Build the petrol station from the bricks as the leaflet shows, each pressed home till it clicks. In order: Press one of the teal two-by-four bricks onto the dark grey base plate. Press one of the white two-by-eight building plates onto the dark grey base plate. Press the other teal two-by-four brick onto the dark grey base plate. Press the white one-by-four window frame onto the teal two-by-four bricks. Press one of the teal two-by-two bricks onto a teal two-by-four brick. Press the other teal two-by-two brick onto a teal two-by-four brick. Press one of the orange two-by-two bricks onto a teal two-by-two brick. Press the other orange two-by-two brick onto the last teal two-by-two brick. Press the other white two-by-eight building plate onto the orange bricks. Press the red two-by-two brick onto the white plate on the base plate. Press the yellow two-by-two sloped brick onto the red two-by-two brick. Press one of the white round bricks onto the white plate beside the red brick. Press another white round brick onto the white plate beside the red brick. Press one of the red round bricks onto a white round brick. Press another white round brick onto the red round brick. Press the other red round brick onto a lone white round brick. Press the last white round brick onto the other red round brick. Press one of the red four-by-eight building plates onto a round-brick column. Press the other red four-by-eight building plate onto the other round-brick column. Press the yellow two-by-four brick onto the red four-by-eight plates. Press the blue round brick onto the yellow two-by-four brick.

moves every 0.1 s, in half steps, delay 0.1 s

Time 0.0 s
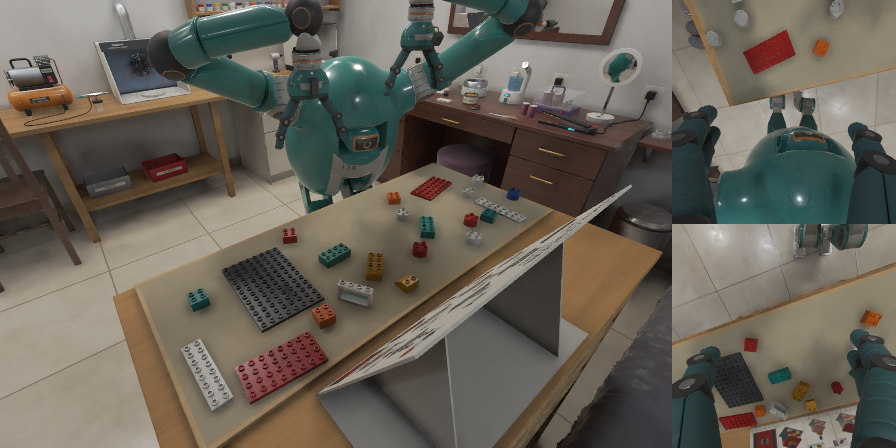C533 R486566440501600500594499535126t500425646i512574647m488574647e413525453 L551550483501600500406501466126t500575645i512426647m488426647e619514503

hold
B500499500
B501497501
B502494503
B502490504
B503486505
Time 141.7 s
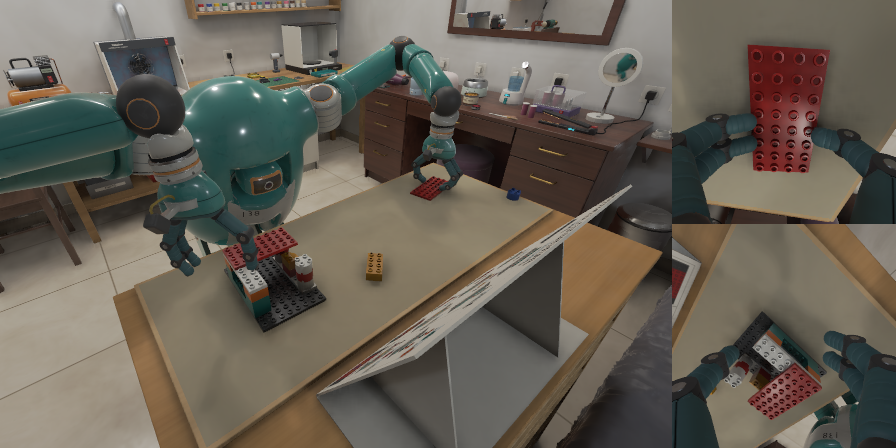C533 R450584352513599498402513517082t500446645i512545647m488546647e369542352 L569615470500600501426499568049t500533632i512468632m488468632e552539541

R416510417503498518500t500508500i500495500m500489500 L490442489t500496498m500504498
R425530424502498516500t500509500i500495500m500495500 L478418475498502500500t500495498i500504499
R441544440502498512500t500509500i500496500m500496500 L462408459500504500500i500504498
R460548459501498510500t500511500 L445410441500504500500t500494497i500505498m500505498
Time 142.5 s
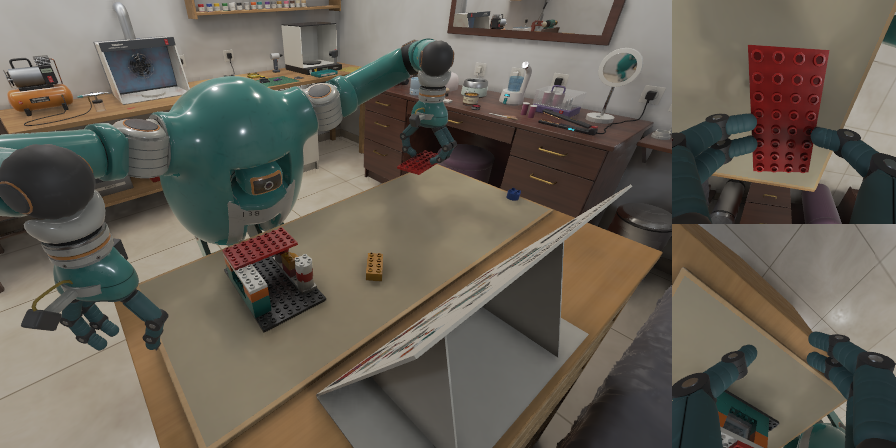C533 R426594328497600501401497515051t500464646i512532647m488531647e359546355 L554588454501600500429501571049t500534631i512468632m488468631e561541528

Rt500502500i500499500m500500499 L429500425500504500500
Ri500502500m500502500 L427502426500506500500
L429500423500506502500
Rt500499500 L429500423498504502500e504504386
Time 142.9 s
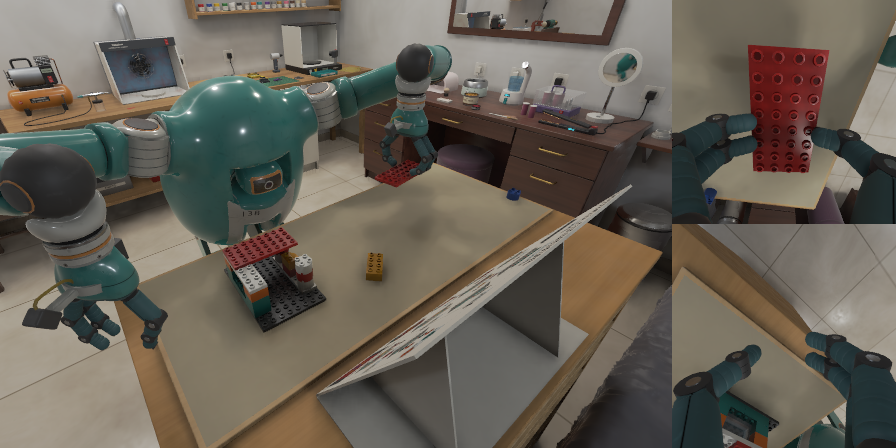C533 R426594328497600501401496515045t500468645i512530646m488530646e359545355 L538587438501600500432500573049t500533631i512468632m488468631e568543504

L429500425498504500500t500491496m500507498e494500388
L429500425500506500500e487498391
L429502425500506502500e476500390
L429502425500504500500e469496397
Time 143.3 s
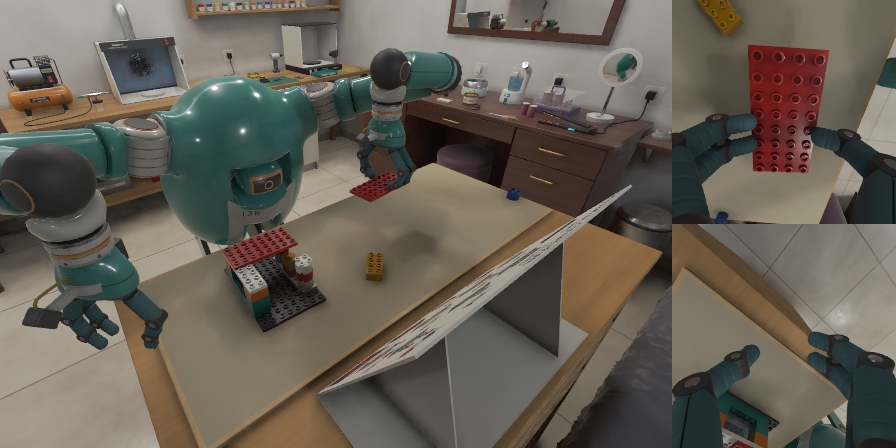C533 R426594328497600500401497515048t500467645i512532646m488532647e359545355 L523587421500600500435500576049t500533631i512468632m488468631e567543479

L431500425498504500500
L429498423498506500500
L429500423498506500500
L429500423498506500500
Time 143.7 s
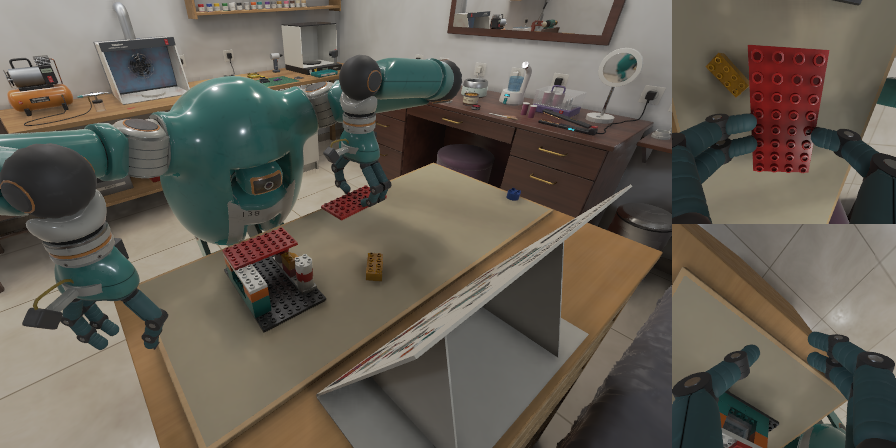C533 R426594328497600501401497515048t500467645i512532646m488532647e359545355 L507587405500600500437500578049t500533631i512468632m488468631e559543457

L429500425
L429500425500504500500e431492427
L429500423500506500500
L429500423498506500500
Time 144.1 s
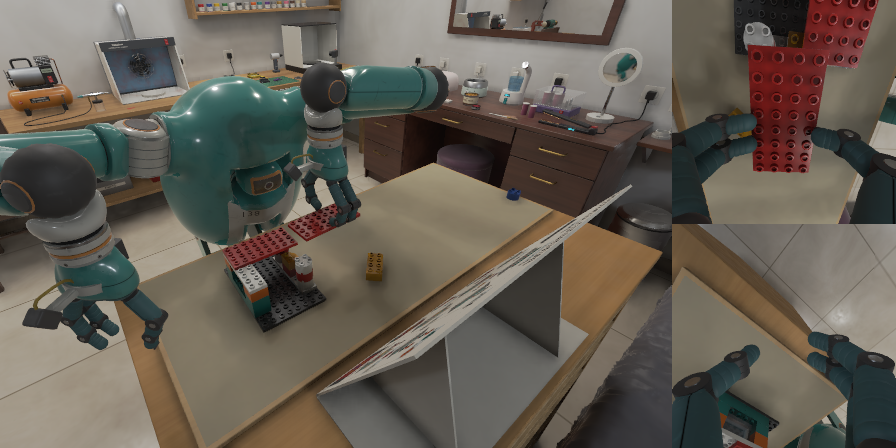C533 R426594328497600501401496515048t500467645i512532646m488532647e359546355 L492587388500600501440500580049t500533631i512468632m488468631e545542439

L433504429498504500500
L438510434498504500500
L452522448498504500500
L469532464
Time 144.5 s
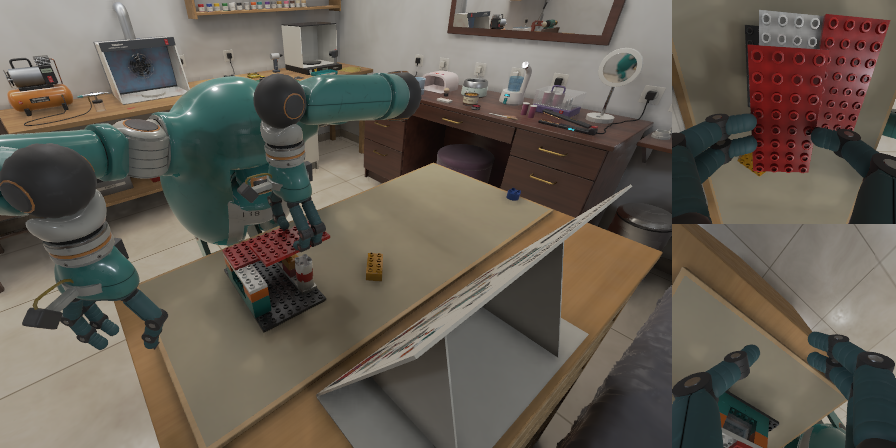C533 R426594328497600501401497515048t500467645i512532646m488532647e359546355 L477588373500600501443499582049t500533631i512468632m488468631e528543426

L483530480
hold
hold
hold
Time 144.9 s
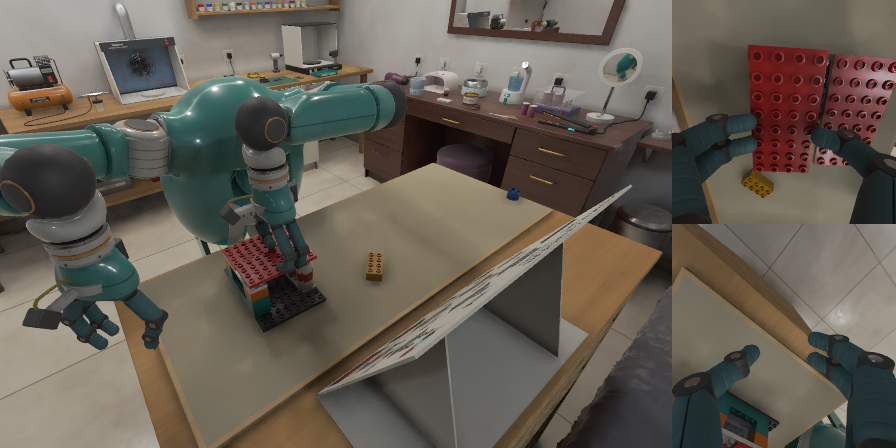C533 R426594328497600501401497515048t500467645i512532646m488532647e359546355 L473594368500600500444500583049t500533631i512468632m488468631e522546422

hold
hold
L500500502
hold
hold
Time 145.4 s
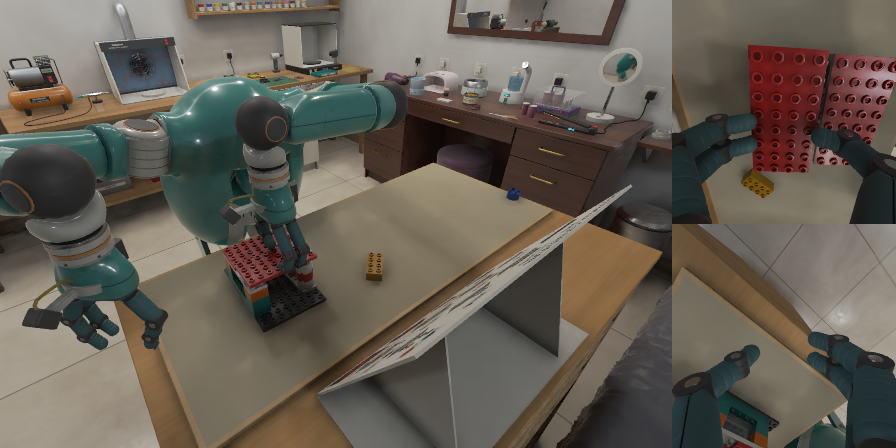C533 R426594328497600501401497515048t500467645i512532646m488532647e359546355 L473594368500600500444500583049t500533631i512468632m488468631e523545423

hold
L497506507500502502500
L493510511501502504500m500506499
L495510509
L499508504
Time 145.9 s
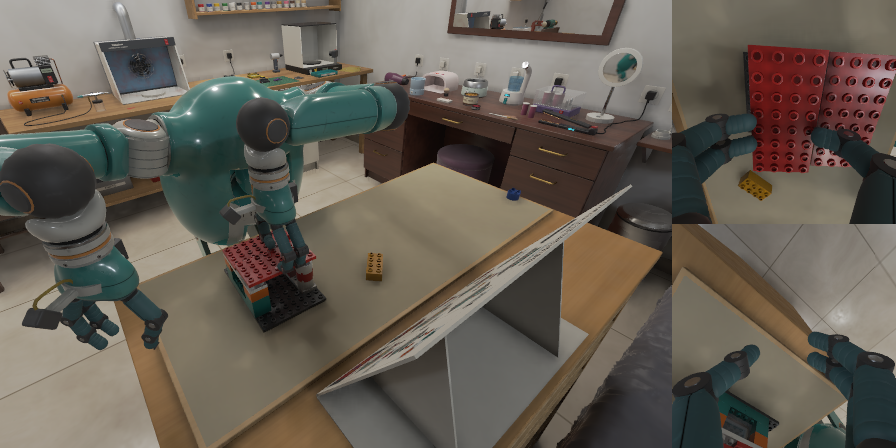C533 R426594328497600501401497515048t500467645i512532646m488532647e359546355 L472595369499600500445499583049t500533631i512468632m488467631e524546423

L500506502
L500504500
L500506500
L500508500
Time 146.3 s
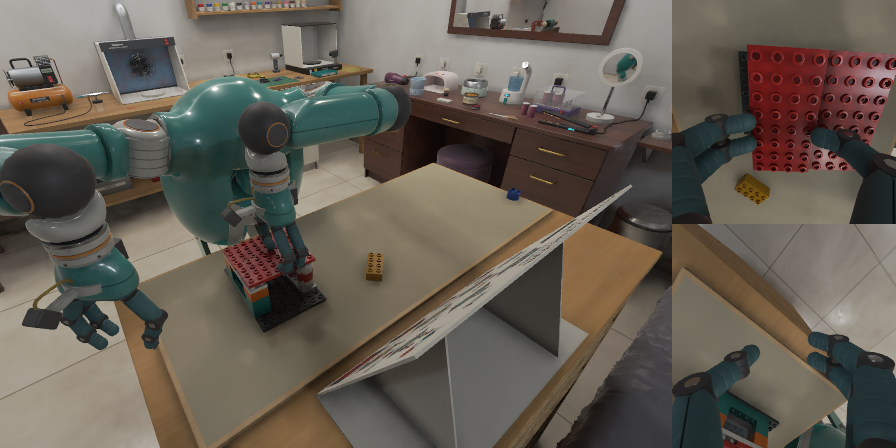C533 R426594328497600501401497515048t500467645i512532646m488532647e359546355 L472596370498600500445499583049t500533631i512467632m488467632e524547423

hold
L500506500502500500500
hold
hold
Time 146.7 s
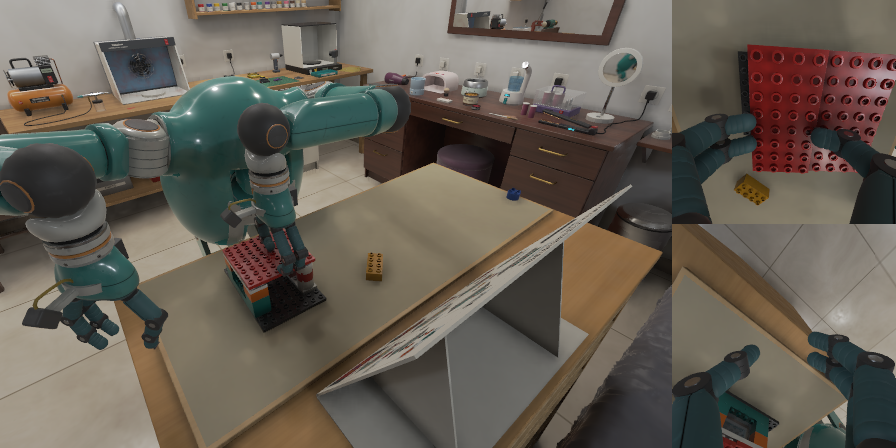C533 R426594328497600501401497515048t500467645i512532646m488532647e359546355 L472597370499600501445499583049t500533631i512467632m488467632e524547423

L500504500500500500500t500493497i500505499m500505499
Lt500498499i500502500m500502500
L500500500t500501501i500499501m500499501
L500496500t500502503i500498503m500498503
L500484500t500504506i500496505m500496505
L496472501500494502500t500504507i500495507m500495507
L472468500505470507500
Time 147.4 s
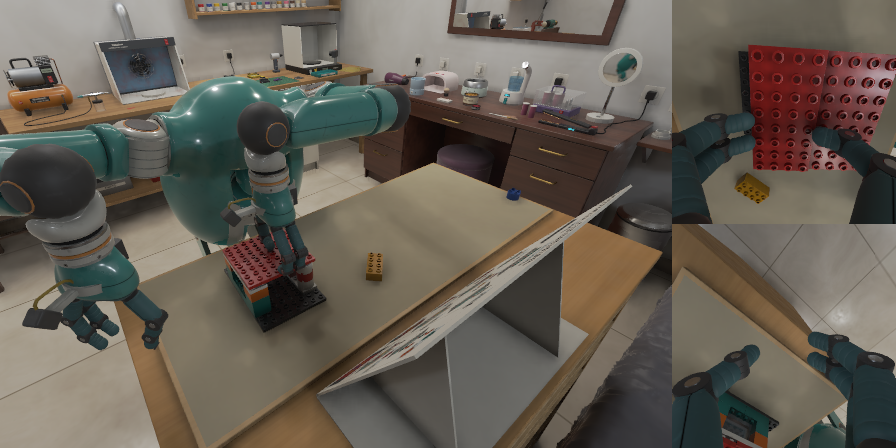C533 R426594328497600501401497515048t500467645i512532646m488532647e359546355 L472595370499600501445499583053t500535634i512465634m488465635e524547423

L447472499512446516500t500502502
L435476499517434520500
L435476499517430522500
L436476501515430522500
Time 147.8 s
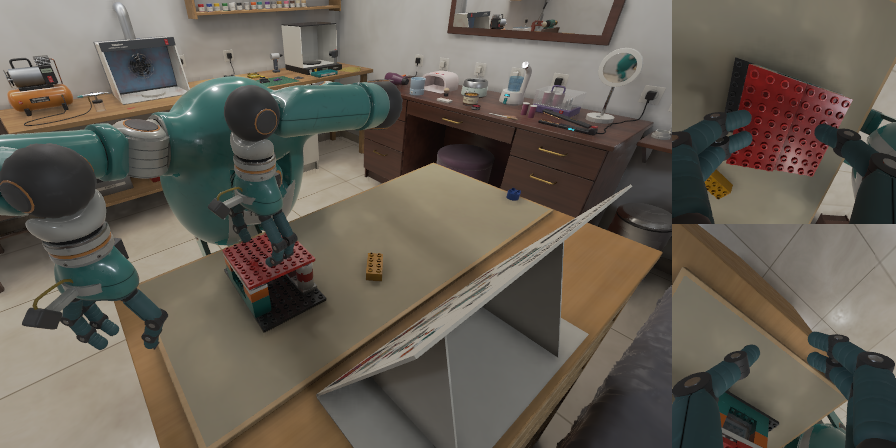C533 R426594328497600501401497515048t500467645i512532646m488532647e359546355 L462589370488599506421487560060t500539639i512461640m488461640e519545421

L439478500513436520500t500501500e488490498
L462486501510460513500
hold
L500502500
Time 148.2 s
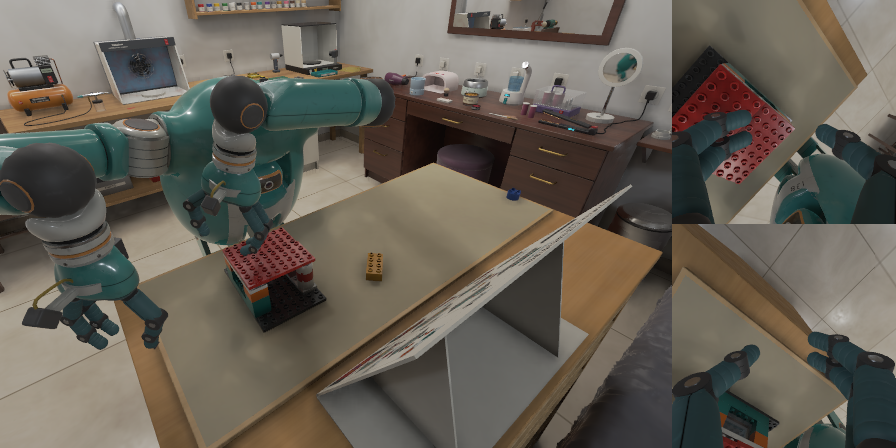C533 R426594328497600501401497515048t500467645i512532646m488532647e359545356 L450584370472596506406472520061t500540639i512461640m488461640e516543420

hold
hold
Lt500505503i500495503m500495503
Lt500517508i500484507m500484507
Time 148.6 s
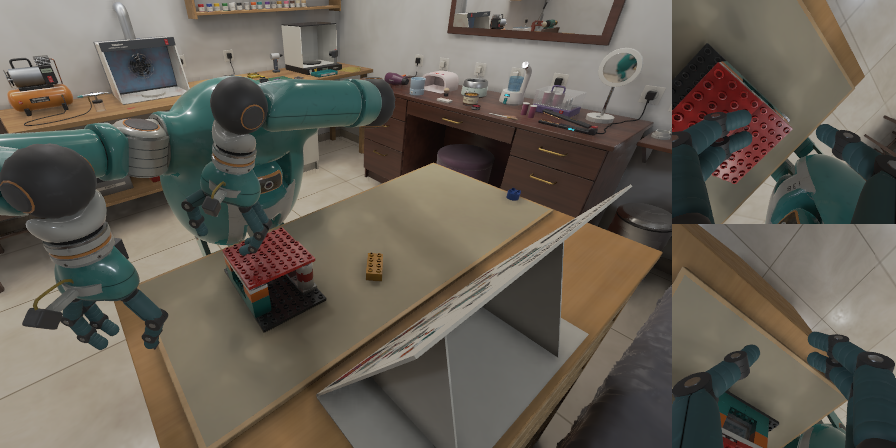C533 R426594328497600501401497515048t500467645i512532646m488532647e359545355 L450585370472596507406471519062t500540639i512461640m488461640e516544420

Lt500526508i500477508m500477508
Lt500526504i500472504m500473504
Lt500516500
Lt500508499i500489499m500489499
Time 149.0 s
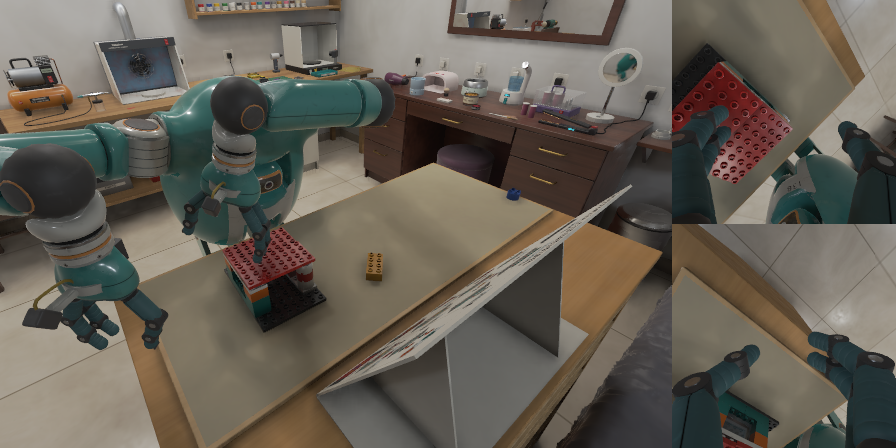C533 R426594328497600501401497515048t500467645i512532646m488532647e359545355 L450585370472596507406471519119t500569647i512432648m488432648e516544420

Lt500505499i500497499m500496499
Lt500503499
hold
L500508500
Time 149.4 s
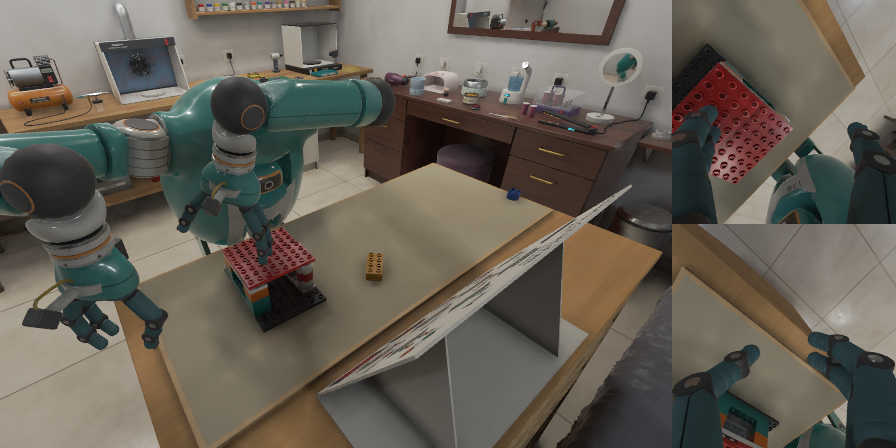C533 R426594328497600501401497515048t500467645i512532646m488532647e359545355 L450585370472596507406471519126t500575646i512427647m488426647e516544420

L500516500
L498520500
L498520500
L496520501
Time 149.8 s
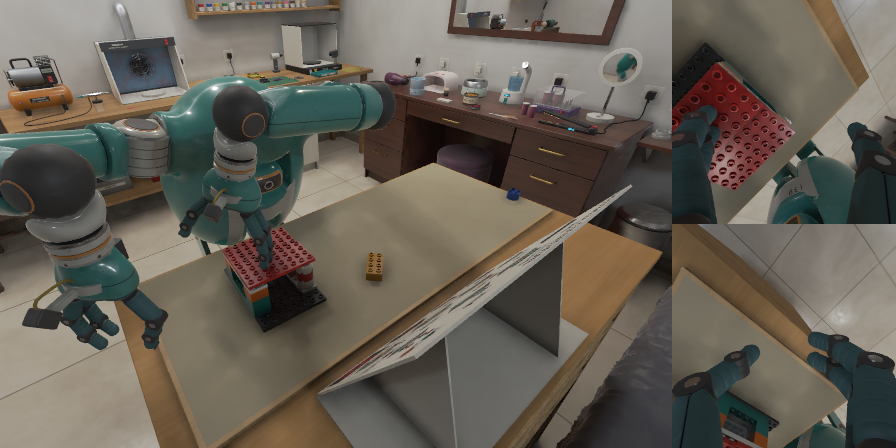C533 R426594328497600501401497515048t500467645i512532646m488532647e359545355 L450588370472596507406471519126t500575645i512426646m488426646e516545420

L494526501
L492532503
L492536503m500502501
L492542501i500503502
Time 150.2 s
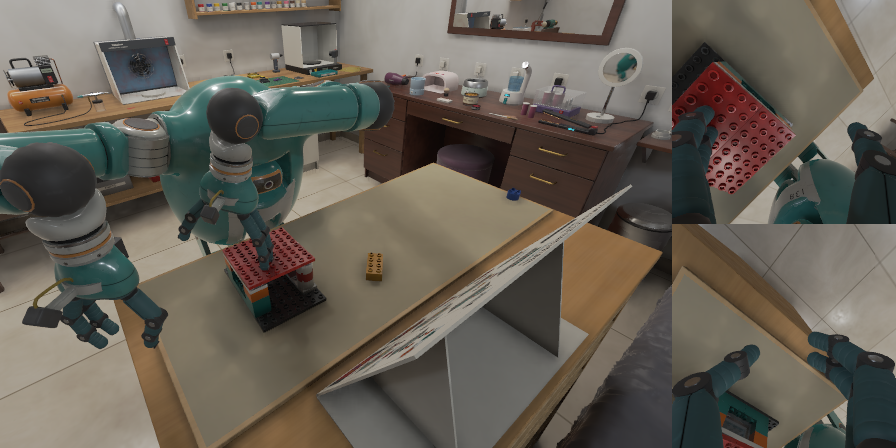C533 R426594328497600500401497515048t500467645i512532646m488532647e359545356 L449589370475597505405475520126t500575645i512423645m488423645e516545420

L492546501i500505503m500504502
L496544503m500507503
L500538500506500513500i500509504
L510508497m500510504
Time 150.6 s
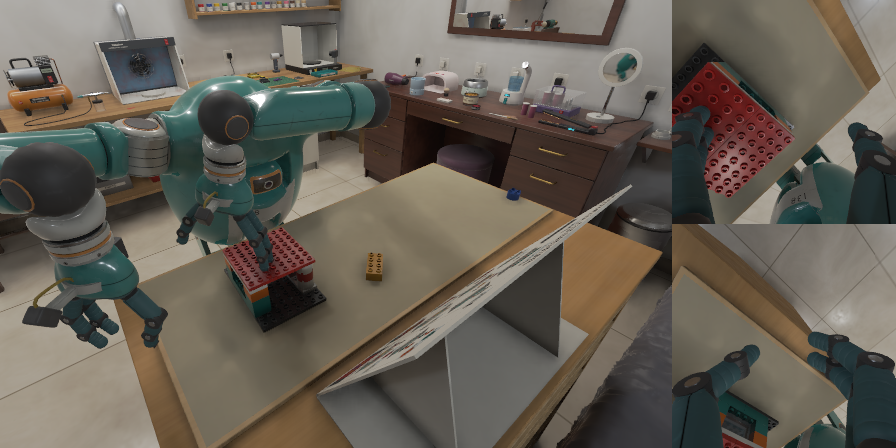C533 R426594328497600500401497515048t500467645i512532646m488532647e359545355 L448590370479598503404479520126t500575645i512421644m488421644e514544420

L517478494i500511505m500510505
L514476496m500509504
Li500503501m500503501
Li500497499m500497499
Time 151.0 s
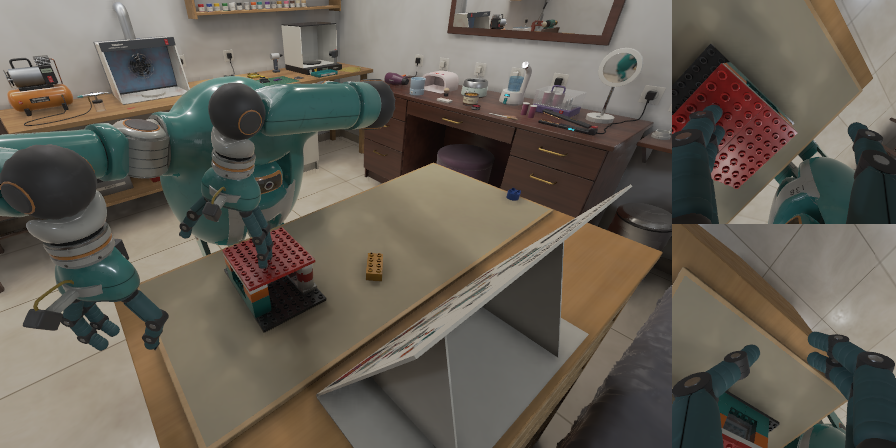C533 R426594328497600501401497515048t500467645i512532646m488532647e359546355 L451587370474596506406473519126t500575645i512431649m488431648e516544420

L500498498i500495498m500495498
hold
L500500500
R502498500 L502498502t500495500i500503499m500503499
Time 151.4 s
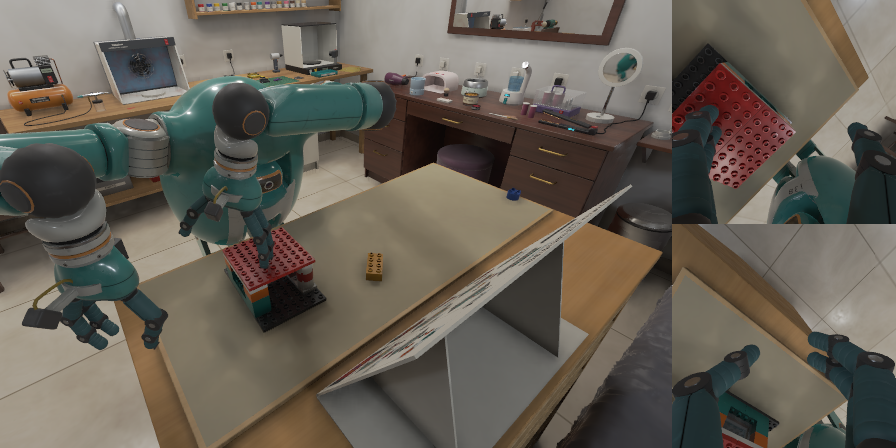C533 R426594328497600501401497515048t500467645i512532646m488532647e359545355 L450587370472596506406471519126t500575645i512427647m488427647e516545420

R509486505 L511488507500498500500t500488500i500512500m500512500
R518474512 L526480512500496500500t500488500m500512500
R535472519 L550484525502492498500t500490500i500510500m500511500
R548478527e536492485 L572494536503490495500t500493500i500510500m500511500
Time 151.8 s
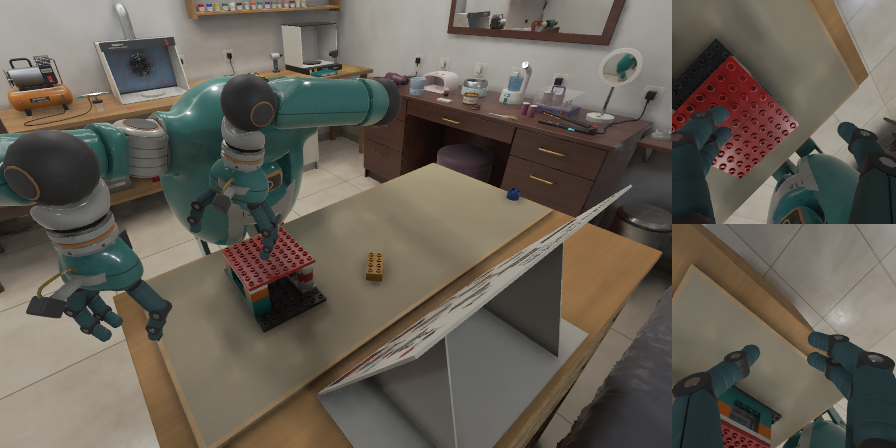C533 R429590330497600501401497515048t500467645i512532646m488532647e361545355 L454584372472596506406472517108t500563646i512438647m488438647e519544422

R564488537e548492481 L591500544503488495500t500495500i500510500m500511500
R575494546 L600502548503486495500t500495500i500510500m500511500
R586498552 L602502550503486495500t500494500i500510500m500511500
R593498556 L602500550503486495500t500493500i500510500m500511500
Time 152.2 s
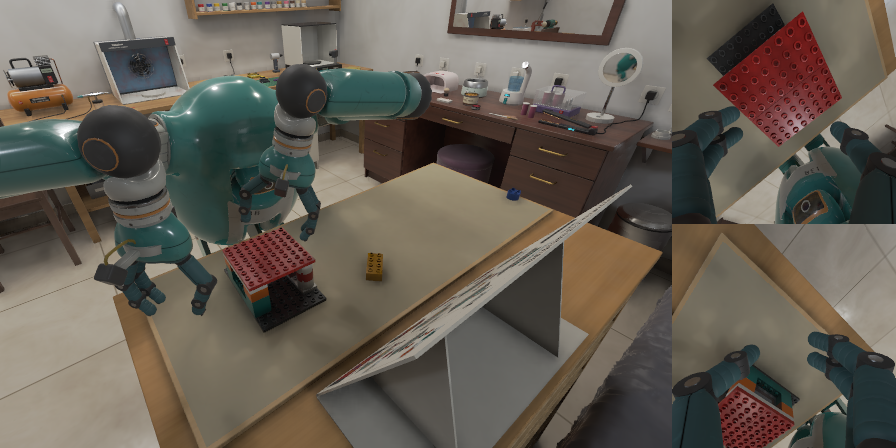C533 R443588338496600501401496515048t500467645i512532646m488532647e371544351 L474584381475597505404475507088t500556646i512449647m488451647e536543431

R595502557 L604500552503486495500t500492500i500510500m500512500
R595502557e591498487 L604500552505486493500t500491500i500511500m500512500
R597500557e594492495 L602500550505486493500t500491500i500511500m500505500e557492575
R597500559 L602500550503486493500t500491500i500505500m500505500
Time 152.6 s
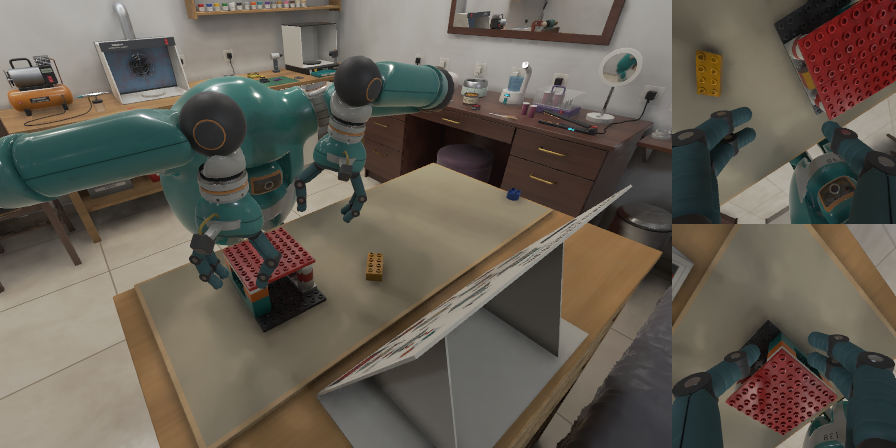C533 R463588351496600501401496515048t500467645i512532646m488532647e389544347 L496584392478597505402478496066t500546646i512462647m488465647e552544446

R599500559 L602500550501486494500t500492500i500505500
R599502561 L602502550503486493500t500500499i500502499m500502499
R599500561500500498500 L602500550503486493500t500493498i500509498m500508498
R599504561 L604500550501486494500t500496500i500501500m500501500
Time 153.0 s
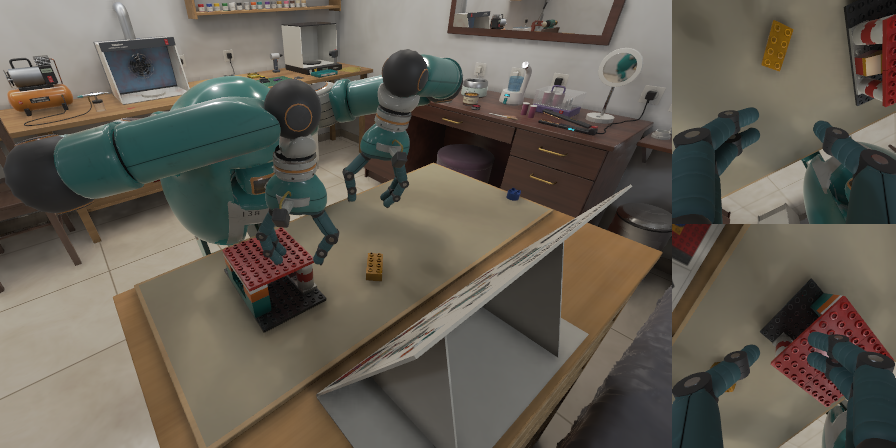C533 R485588364496600501401496515048t500467645i512532646m488532647e412543348 L519584403482598504403483485054t500539646i512468647m488468646e562544463

R601514560 L604500552501484494500t500495500e524500581
R599528561 L602500550503486493500t500497500i500501500m500501500e517496578
R593552558 L602500550503486493500t500498500i500499500m500499500e512498571
R580572549 L602500548501486494500e508498568
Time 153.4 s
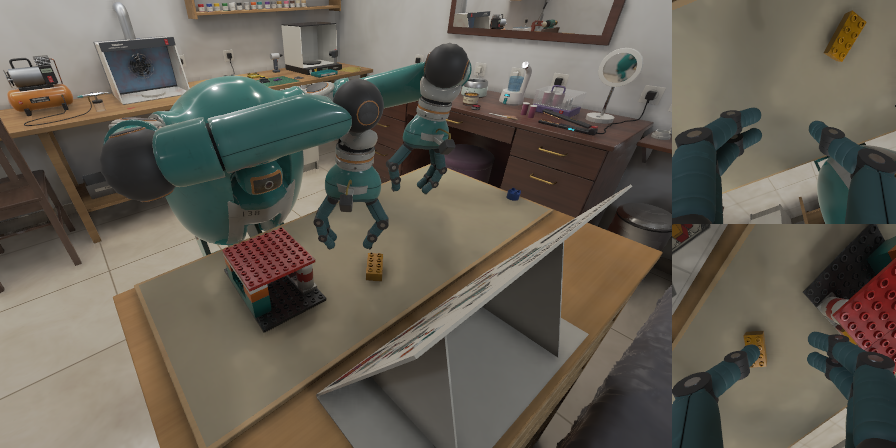C533 R506592377496600501401496515048t500467645i512532646m488532647e434544356 L541584415486599503404487475046t500534645i512470647m488470646e568544481

R557570534 L604502550501486492500
R535548521 L604500550501486492500
R516524510 L602498550501486492500
R505510503 L602500550501486492500
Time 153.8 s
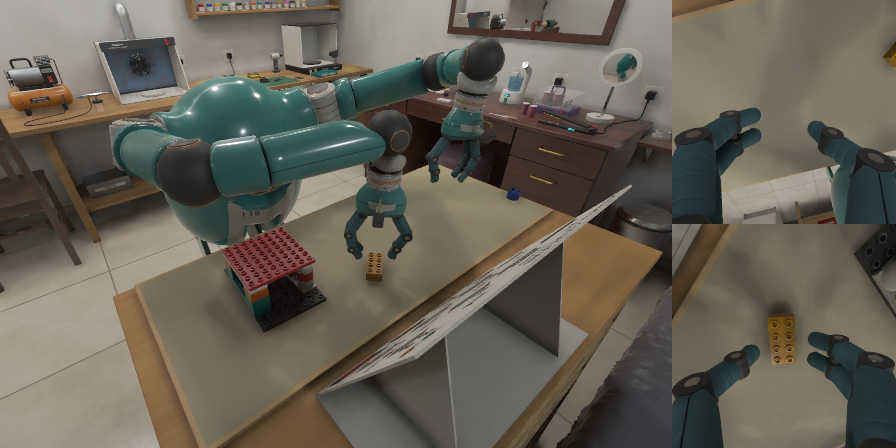C533 R517605384496600501401496515048t500467645i512532646m488532647e447551363 L564584426490599502407491464047t500533645i512469647m488469646e569544495

L602500550501486492500
L604500550501486492500
L604500550501486492500e496496527
L604506550501486492500e497496521
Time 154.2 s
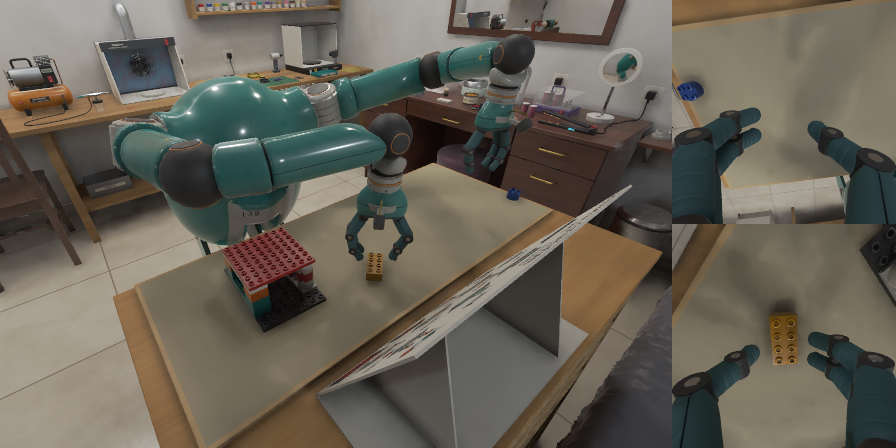C533 R517605384497600501401497515048t500467645i512532646m488532647e447552363 L586584437495600502411496455047t500533645i512469647m488469646e568545504

L602528550501486492500
L600552550501486492500
L594574547501486492500
L583582541499488492500
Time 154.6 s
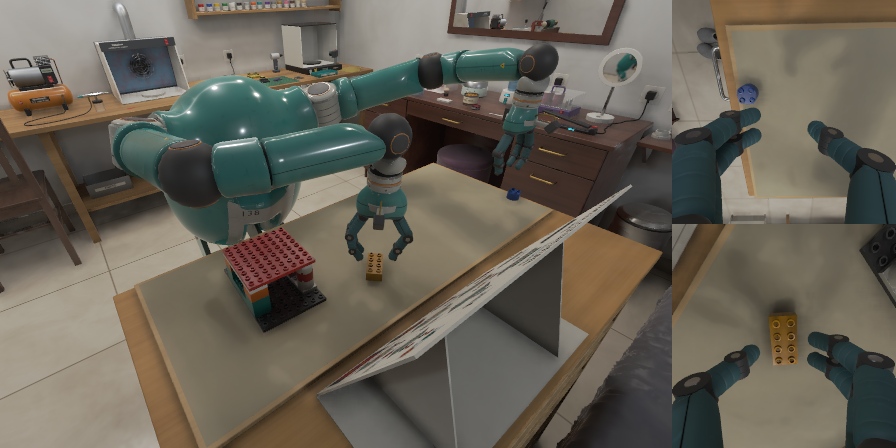C533 R517605384497600501401497515048t500467645i512532646m488532647e447552363 L608591448499600502416500445047t500533645i512469647m488469646e568546508

L559570530499492494500
L535548517499496496500
L515524506
L504508501
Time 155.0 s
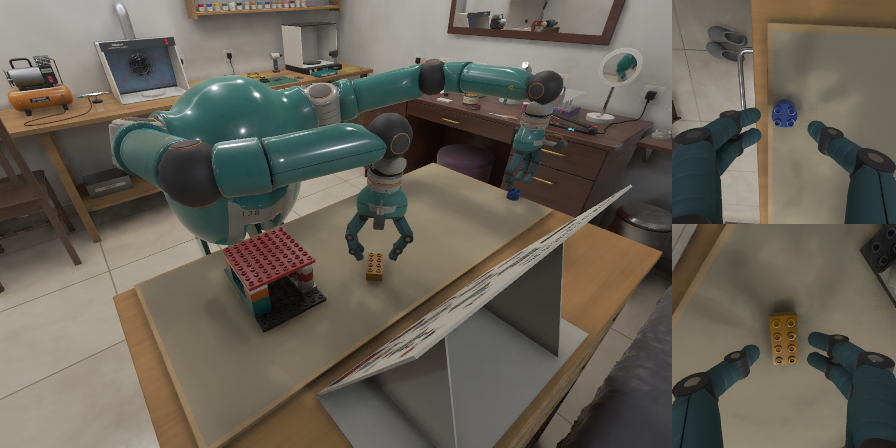C533 R517605384497600501401497515048t500467645i512532646m488532647e447552363 L619605453502600502419503441047t500533645i512469647m488469646e569550509

hold
hold
R500512500t500505500i500495500m500495500
R498526502
R498532502t500505500m500495500
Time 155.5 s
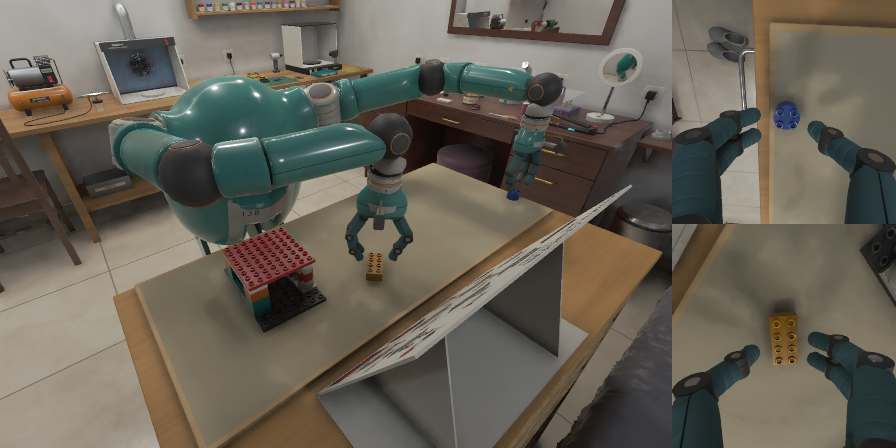C533 R517606384497600501401497515046t500467645i512531646m488531647e447552363 L619605453503600502419503441047t500533645i512469647m488469646e569550509

R500528500t500505500i500495500m500495500
R500518500t500505500i500495500m500495500
Rt500505500m500495500
Rt500505500i500495500m500495500
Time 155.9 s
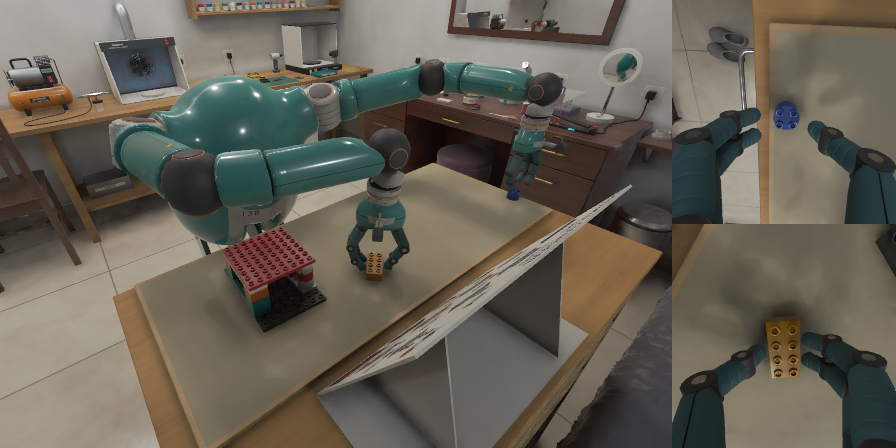C533 R517611384497600501401496515033t500474645i512525646m488524647e447555362 L619605453503600502419503441047t500533645i512469647m488469646e569550509

R500496500t500505500i500495500m500495500
R498480500500498500500t500501500i500499500m500499500
R496458499t500511496i500493498m500492497
R481430497500492500500t500522491i500485495m500484494
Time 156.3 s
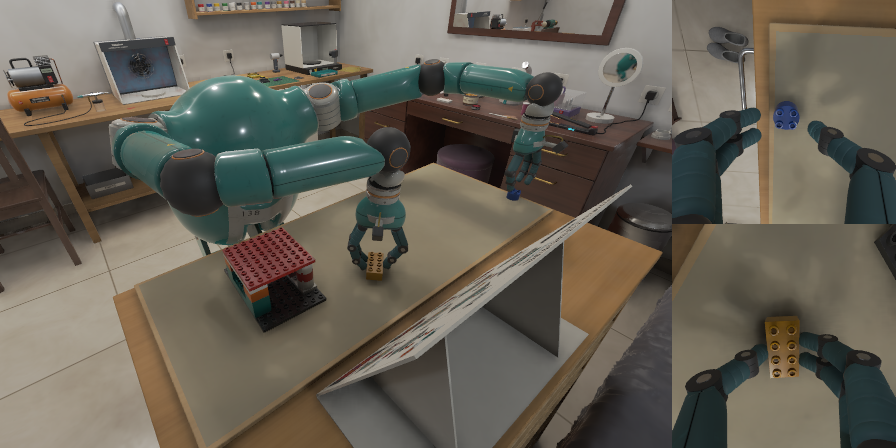C533 R517610384497600501401496514029t500476646i512522647m488522647e447554362 L619605453503600502419503441047t500533645i512469647m488469646e569550509

R463410493500484500500t500529486i500478491m500478491
R438408491500474500500
R417420485500466500500i500478491m500477491
R396452482500458502500
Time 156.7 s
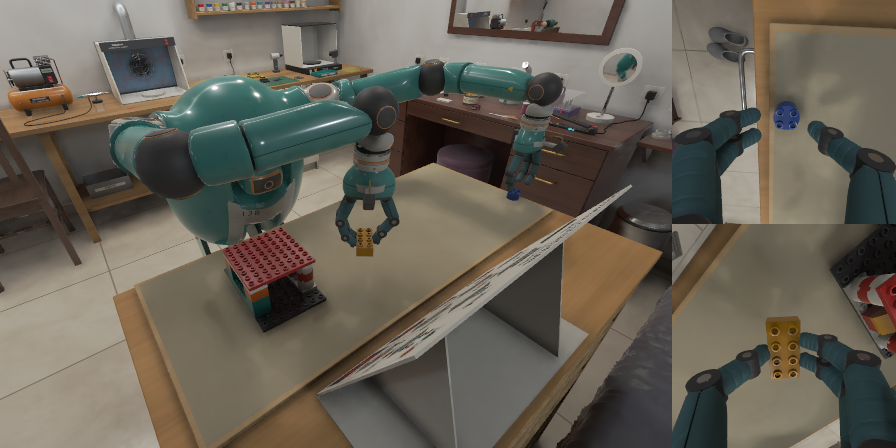C533 R509593383497600500400497503025t500479645i512521646m488521646e441545359 L619605453502600502419503441047t500533645i512469647m488469646e569550509

R380478481500452502500e393484455
R376496479500450502500e384480462
R380500481500452502500e385484472
R401502486500458502500e406498481
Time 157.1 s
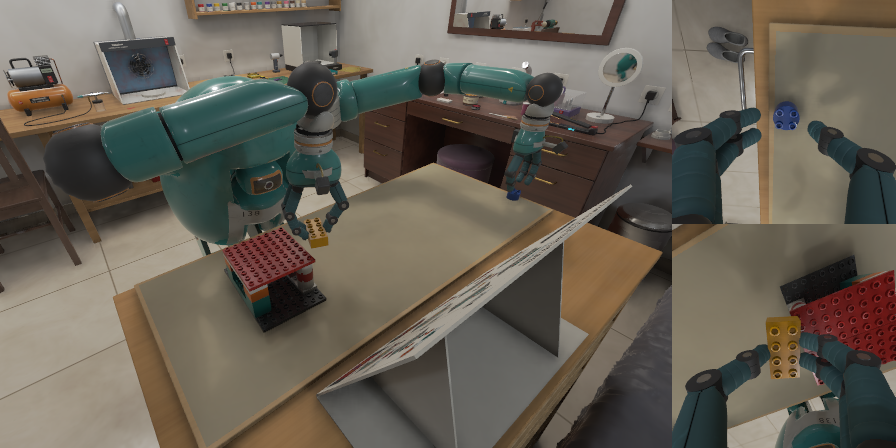C533 R485586379497600498405497470025t500479645i512521646m488521646e419541350 L619605453502600502419503441047t500533645i512469647m488469646e569551509

R424506489502468502500e426504488
R448512491502478502500e451510493
R469520494500488502500e469512494
R486516498500494502500
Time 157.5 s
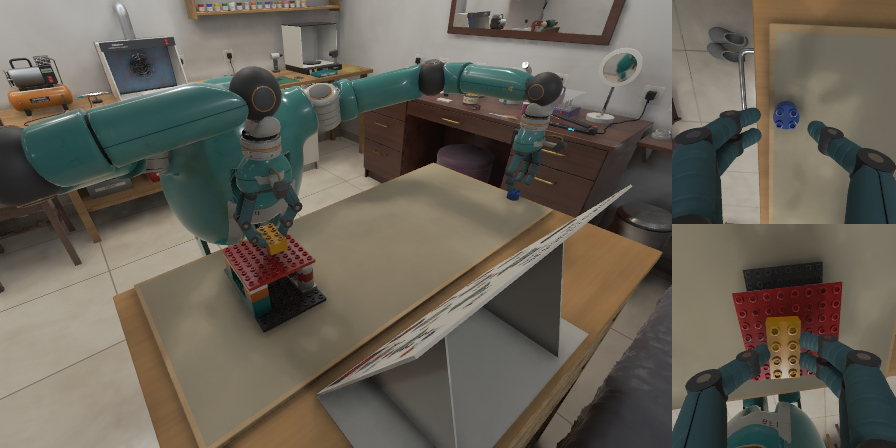C533 R468587376498600498415497447025t500479645i512521646m488521646e402541347 L619605453503600502419503441047t500533645i512469647m488469646e569551509

hold
hold
hold
R502506500498498502500 L498514500t500495500i500505500m500504500
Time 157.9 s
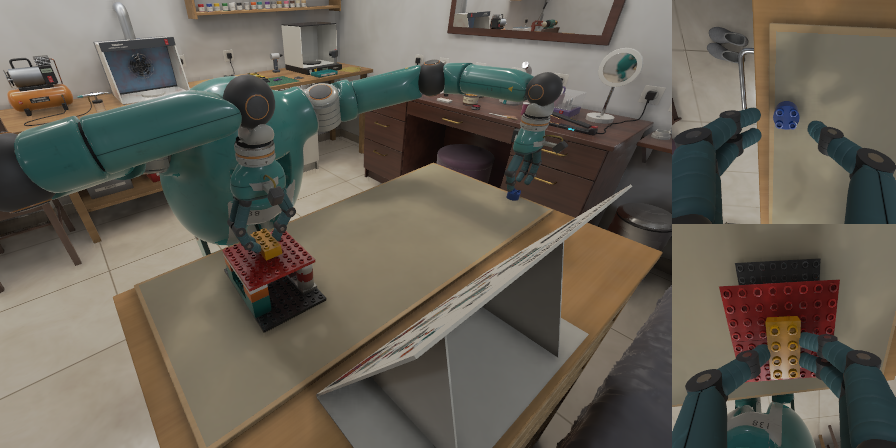C533 R466589376497600498417497445025t500479645i512521646m488521646e400542347 L619605453503600502419503441047t500533645i512469647m488469646e569551509

R502512500498496502500 L496526499
R500514500 L498530498i500505500m500505500
R500514500 L500528500t500496500i500505500m500504500
R500514498 L500518500t500496500i500505500m500504500
